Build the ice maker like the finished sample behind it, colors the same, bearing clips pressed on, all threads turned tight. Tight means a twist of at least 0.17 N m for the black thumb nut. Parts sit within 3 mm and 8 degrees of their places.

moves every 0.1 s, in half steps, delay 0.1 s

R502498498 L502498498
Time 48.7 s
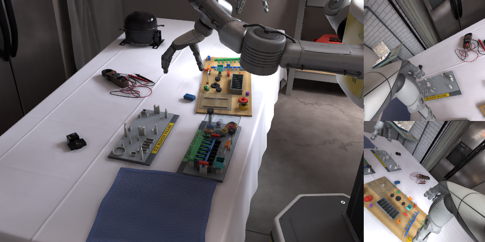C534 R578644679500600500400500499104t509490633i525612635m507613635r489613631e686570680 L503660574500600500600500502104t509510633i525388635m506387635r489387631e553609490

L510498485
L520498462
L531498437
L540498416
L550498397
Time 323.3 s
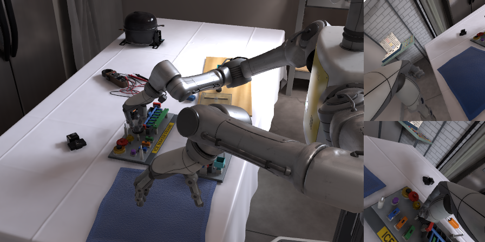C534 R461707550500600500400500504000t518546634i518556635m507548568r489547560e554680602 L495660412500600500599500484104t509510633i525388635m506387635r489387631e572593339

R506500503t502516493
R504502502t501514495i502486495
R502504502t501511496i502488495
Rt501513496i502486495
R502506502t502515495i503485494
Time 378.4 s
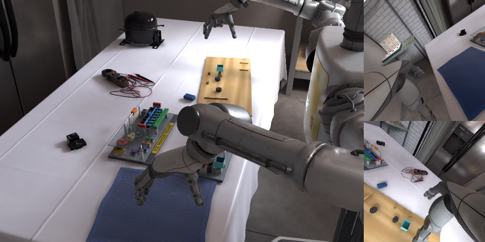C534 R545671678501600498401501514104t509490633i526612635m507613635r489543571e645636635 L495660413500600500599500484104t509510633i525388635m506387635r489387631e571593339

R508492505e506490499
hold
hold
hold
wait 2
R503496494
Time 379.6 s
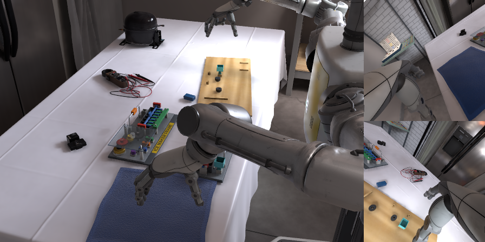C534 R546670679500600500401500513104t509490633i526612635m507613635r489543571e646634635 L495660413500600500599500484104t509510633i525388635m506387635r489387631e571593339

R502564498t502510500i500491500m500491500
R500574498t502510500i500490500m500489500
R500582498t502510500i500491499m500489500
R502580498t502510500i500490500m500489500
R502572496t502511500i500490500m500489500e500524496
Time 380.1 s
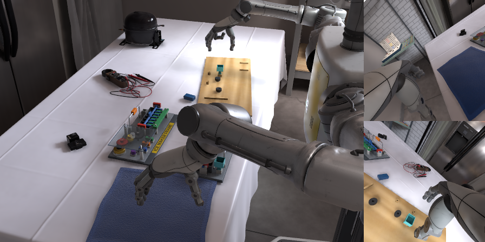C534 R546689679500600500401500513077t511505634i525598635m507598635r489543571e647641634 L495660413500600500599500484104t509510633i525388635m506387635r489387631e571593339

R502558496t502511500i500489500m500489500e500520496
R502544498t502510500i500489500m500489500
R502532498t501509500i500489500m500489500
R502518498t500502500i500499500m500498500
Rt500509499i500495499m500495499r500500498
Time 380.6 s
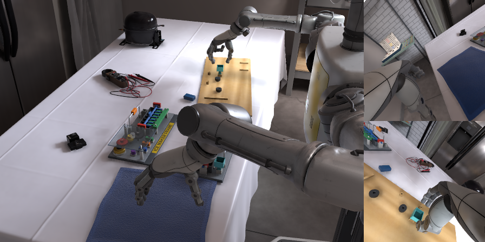C534 R546702679500600500401500513045t514520634i525581636m507581635r489543571e647647633 L495660413500600500599500484104t509510633i525388635m506387635r489387631e571593339

Rt500499500i500498500m500498500r499500500
Rt500502500i500496500r500500501
Rt500505500i500497500m500497500r500500499
Rt500500501i500499500m500499500r501500500
Rt500504499i500497499m500497499
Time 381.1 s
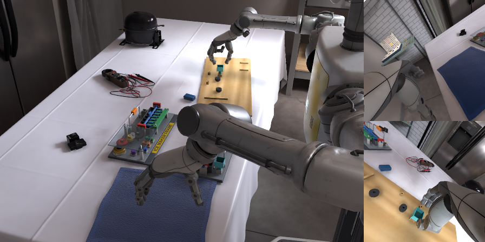C534 R546702679500600500401500513037t514525634i525578635m507578635r489543571e647647633 L495660413500600500599500484104t509510633i525388635m506387635r489387631e571593339

Rt500497500i500501500m500501500r500500501
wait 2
R500504498
R500510500
R500518500
R500522498
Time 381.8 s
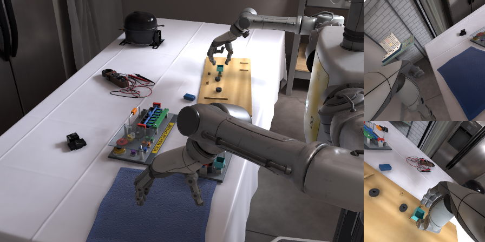C534 R546704679500600500401500513039t514523634i525579635m507578635r489543571e646648633 L495660413500600500599500484104t509510633i525388635m506387635r489387631e571593339

R502520498
R502516498
R502512498
R502508498
hold
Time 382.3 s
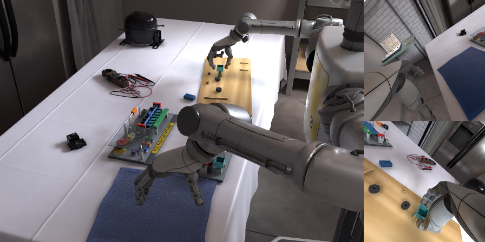C534 R546709679500600500401500513039t514523634i525579635m507578635r489543571e646651632 L495660413500600500599500484104t509510633i525388635m506387635r489387631e571593339

R500500498
R500498498
hold
Rt500501500i500499500m500499500
Rt501505500i500496500m500496500
hold
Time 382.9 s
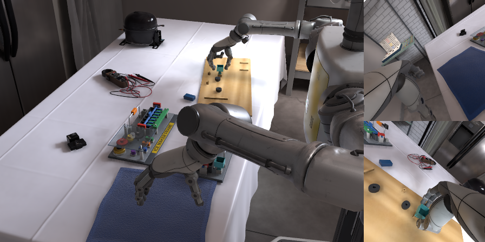C534 R546710679500600500401500513039t514523634i525578635m507578635r489543571e646651632 L495660413500600500599500484104t509510633i525388635m506387635r489387631e571593339

Ri500496500m500496500
Rt500503500i500496500m500496500
Rt500503500i500496500m500496500
Ri500496500m500496500
Rt500501500i500501500m499500500
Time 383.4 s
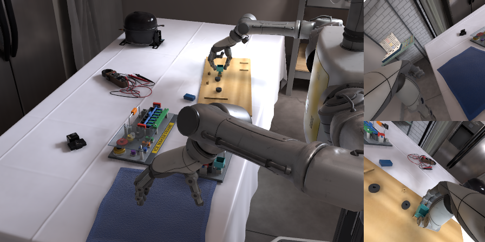C534 R546710679500600500401500513028t515528634i526572635m507572635r489543571e646651632 L495660413500600500599500484104t509510633i525388635m506387635r489387631e571593339

Rt500507498i500498499m500498499r500500499
Rt501514497i499495499m500495498r500500497
Rt501517495i499492498m500492497
Rt501515496i499492498r500500497
Rt501515496i499491498m499491497r500500497
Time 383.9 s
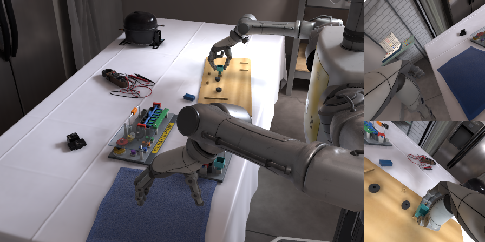C534 R546710679500600500401500513025t515531634i525572635m507572635r489544569e646651632 L495660413500600500599500484104t509510633i525388635m506387635r489387631e571593339

Rt501515496r500500497
Rt501515496r500500497
R502496498t501515496r500501497
R502484498t501515496r500501497
R500466498t501515496r500501497
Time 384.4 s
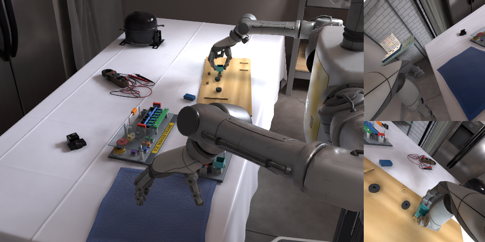C534 R546709679500600500401500513025t515530634i525572635m506571635r489544564e646651632 L495660413500600500599500484104t509510633i525388635m506387635r489387631e571593339

R495446493498502500500t501516496
R487434487496502498500t501516496r500501498
R468432466494504495500t500516496
R444438445494504495500t500516496r500501499
R424454425494504495500t500516496r500501499
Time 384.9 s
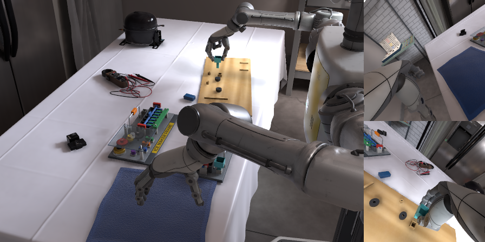C534 R541695674502600497401502515025t515530634i525571635m506571635r489546561e645644634 L495660413500600500599500484104t509510633i525388635m506387635r489387631e571593339

R413468414492504497500t500516496
R408482409492506497500t500516496
R408490409492506497500t500516496
R408494409492506497500t500516495
R408498409492504497500t500516495
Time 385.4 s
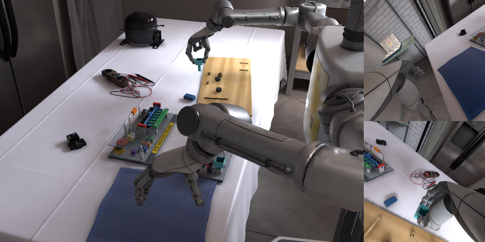C534 R518690652506599491402508520025t515530634i525571635m506571635r489546560e630638639 L495660413500600500599500484104t509510633i525388635m506387635r489387631e571593339

R406498409492504497500t500516496
R406498407492506497500t500516496
R408496407492506497500t500516496
R408498409492504497500t500516496
R408498409492504499500t500516496
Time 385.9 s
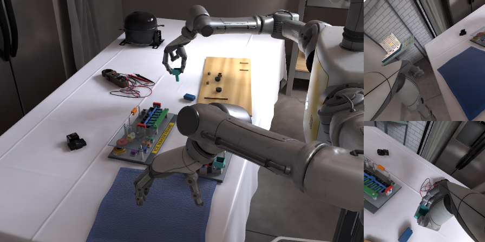C534 R494690629510598484404513524025t515530634i525571635m506571635r489546560e605647639 L495660413500600500599500484104t509510633i525388635m506387635r489387631e571593339

R408498409492506499500t500516496
R409498411492506497500t500516496
R415500416492504497500t500516496
R426510425494504499500t500516496
R438524439496504500500t499516495
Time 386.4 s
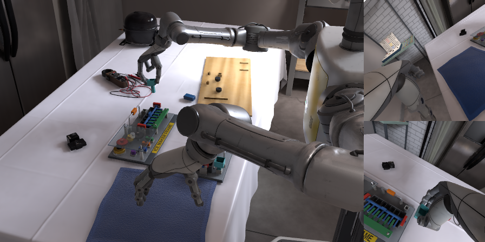C534 R470690606512597477405518527025t515530634i525571635m506571635r489546560e576656630 L495660412500600500599500484104t509510633i525388635m506387635r489387631e572593339

R464540462496502500500t499516495
R486550482t499516496
R498544498t499516496
R502534500500502502500t499516496
Rt499516496m500493498
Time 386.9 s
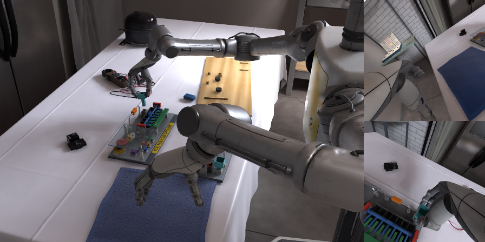C534 R463700599512596474406520528025t515530634i525571635m506571635r489546560e567663623 L495660412500600500599500484104t509510633i525388635m506387635r489387631e572593339

R502504500t499516496
Rt499516495
Rt499516495m500492497
Rt499516495
Rt499516495
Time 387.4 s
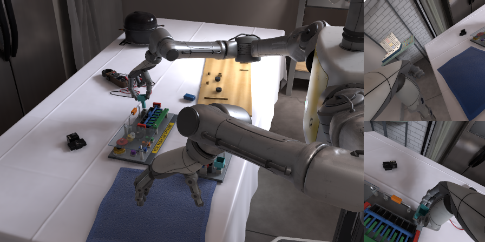C534 R463702599512596474406519528025t515530634i525571635m507571635r489546560e567664622 L495660412500600500599500484104t509510633i525388635m506387635r489387631e572593339

Rt499516495
Rt499516496
Rt499516496
Rt499516496
Rt499516496
Rt499516495
Rt499516495
R502498502t499516495
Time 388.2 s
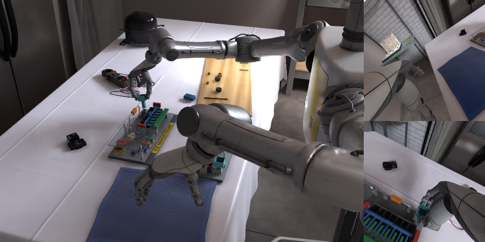C534 R463702599512596474406519528025t515530634i525571635m507571635r489546560e567664622 L495660412500600500599500484104t509510633i525388635m506387635r489387631e572593339

Rt498516496
Rt498516496
Rt498516496
Rt498516496
R504502500t498516495
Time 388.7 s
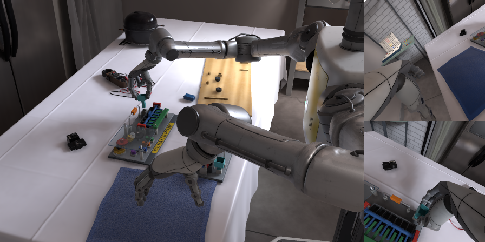C534 R463702599512596474406519528025t515530634i525571635m507571635r489546560e567664622 L495660412500600500599500484104t509510633i525388635m506387635r489387631e572593339

R504506500500498500500t498516495
R504510500t498516495
R504510500t498516496
R502510500t498516496
R502508500t498516496
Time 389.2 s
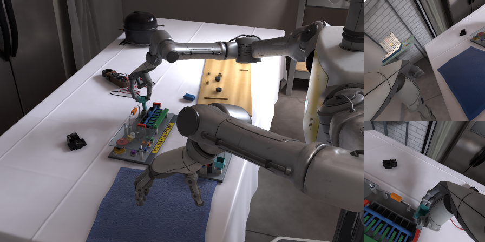C534 R463704599512596475406519528025t515530634i525571635m507571635r489546560e568665622 L495660412500600500599500484104t509510633i525388635m506387635r489387631e572593339

R500504504t498516496
R497500508t498516496
R497500508502500502500t498516496
R502500500511500507500t498516495
R507500491521500510500t498516495
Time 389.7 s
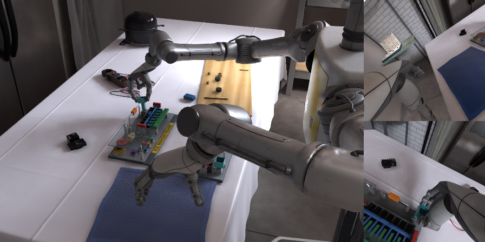C534 R462705600511596476406518528025t515530634i525571635m507571635r489546560e568665622 L495660412500600500599500484104t509510633i525388635m506387635r489387631e572593339

R510500487525500513500t498516495
R510502485523500513500t498516496
R510502487521500512500t498516496
R508504487517498510500t498516496
R507506491511498505500t498516496
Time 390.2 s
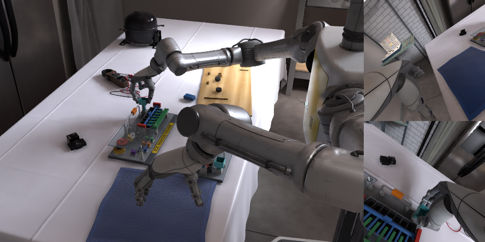C534 R464706598501600495405502530025t515530634i525571635m507571635r489546560e571669622 L495660412500600500599500484104t509510633i525388635m506387635r489387631e572593339

R507508493508500503500t498516496
R505508494t498516496
R504510496502500502500t498516495
R502510500t498516495
Rt498516495
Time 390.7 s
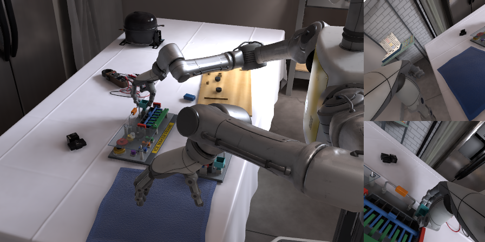C534 R465709597498600500404498529025t515530634i525571635m507571635r489546560e572671621 L495660412500600500599500484104t509510633i525388635m506387635r489387631e572593339

Rt498516496
Rt498516496
Rt498516496
Rt498510497i499495498m500495498
Rt500502500i500499500m500499500
Rt500499500i500501500m500501500
hold
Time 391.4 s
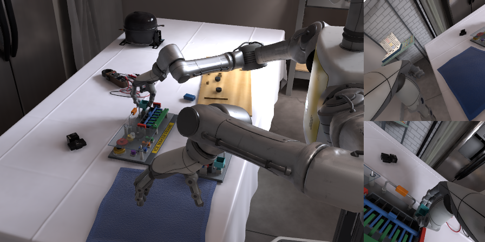C534 R464709597498600500404498529026t515529634i525571635m507571635r489546560e573672621 L495660412500600500599500484104t509510633i525388635m506387635r489387631e572593339

Rt500499500i500501500m500501500
Ri500501500m500501500
Rt500498500i500503500m500503500
hold
Rr500499502
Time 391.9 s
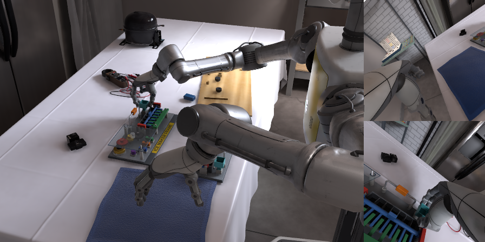C534 R464709597498600500404498529030t515527634i526574635m507574635r489546560e573672621 L495660412500600500599500484104t509510633i525388635m506387635r489387631e572593339

Rr500499505
Rr500498508
Rr500498507
R502494500r500499505
R502484500r500499504
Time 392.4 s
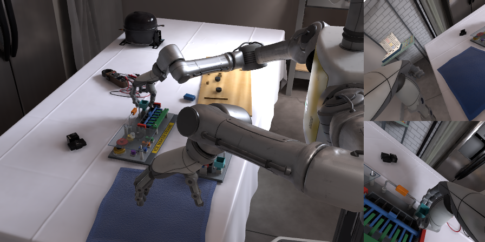C534 R464709597498600500404498529033t515526634i526576635m507576635r489544567e573672621 L495660412500600500599500484104t509510633i525388635m506387635r489387631e572593339

R502474500
R502464498
R502464498
R502478500
hold
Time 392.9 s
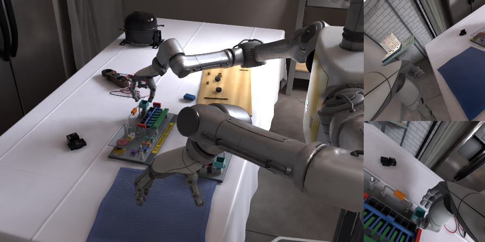C534 R464703597498600500404498529033t515526634i526576635m507576635r489543571e572669622 L495660412500600500599500484104t509510633i525388635m506387635r489387631e572593339

hold
R502484500
R502466500
R502448500
R502438500
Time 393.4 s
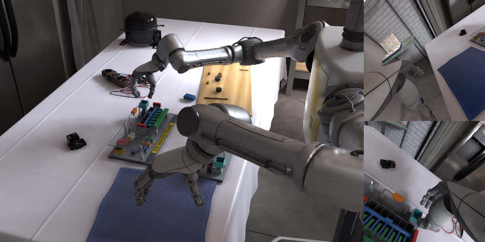C534 R465698597498600500404498529033t515526634i526576635m507576635r489543571e571667622 L495660412500600500599500484104t509510633i525388635m506387635r489387631e572593339

R502426500e481458510
R502416500
R502416502
R502424500
R502436500
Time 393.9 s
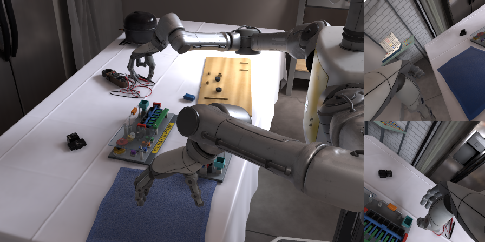C534 R465678597498600500404498529033t515526634i526576635m507576635r489543571e567658625 L495660412500600500599500484104t509510633i525388635m506387635r489387631e572593339

R502450500
R502472500
R502488500
hold
hold
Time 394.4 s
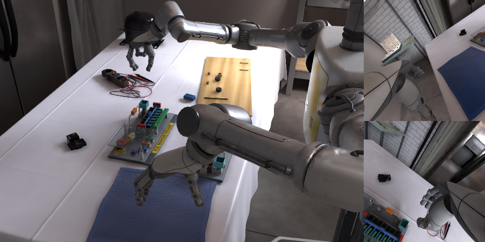C534 R465670597498600500404498529033t515526634i526576635m507576635r489543571e565652626 L495660412500600500599500484104t509510633i525388635m506387635r489387631e572593339

hold
R502502500
R504506502498500502500
R507510507495500506500
R511516513493498509500e528526505
R516520518489498511500e538538504
R519526524488498513500e548548503
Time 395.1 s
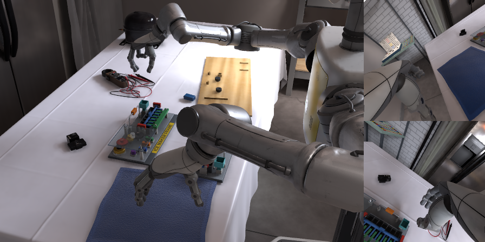C534 R465672598495600497404496529033t515526634i526576635m507576635r489543571e568655627 L495660412500600500599500484104t509510633i525388635m506387635r489387631e572593339

R525528531488500517500e560550505
R532528538488502521500e572550506
R539524545487502523500e584550505
R550520554489504523500e594548503
R561516565493506523500e602542501
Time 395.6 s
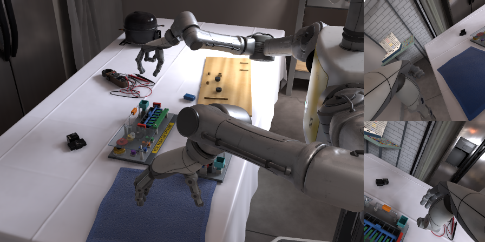C534 R471679606479597486406484530033t515526634i526576635m507576635r489543571e586667628 L495660412500600500599500484104t509510633i525388635m506387635r489387631e572593339

R576512577498506520500e612530503
R599512590501506510500e620510505
R622508596505504494500e621484512
R634500594508502483500e617462515
R636490580510498479500e609446514
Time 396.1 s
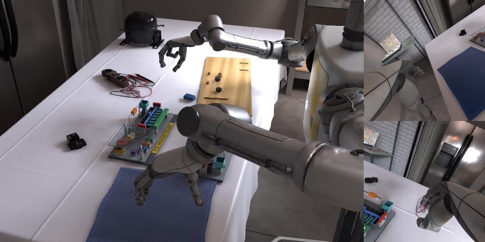C534 R493682627467593486410474534033t515526634i526576635m507576635r489543571e616672630 L495660412500600500599500484104t509510633i525388635m506387635r489387631e572593339

R630480561511494477500e597432513
R620474544511490477500
R604468528511488477500
R589466516510486479500e558426506
R574466506508486481500e550426506
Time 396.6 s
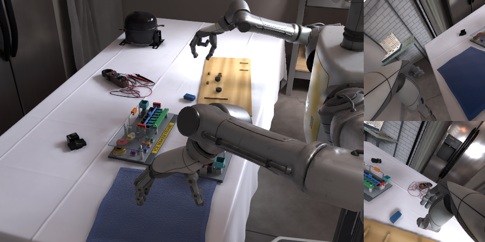C534 R525678642484599494405487528033t515526634i526576635m507576635r489543571e642657631 L495660412500600500599500484104t509510633i525388635m506387635r489387631e571593339

R561470499508486483500e536434504
R547474493506486485500e524448503
R535480492503488488500e516458502
R523486495503492492500e512468501
R515492496503496494500
